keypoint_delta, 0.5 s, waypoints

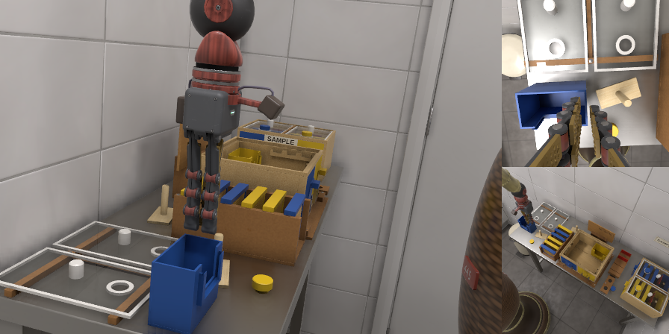R -41 234 645, 0 100 0, 26 0 96, 12. Base. Camera 349, 3 24 97, 99 -11 0

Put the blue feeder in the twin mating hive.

R501535500 B500500500
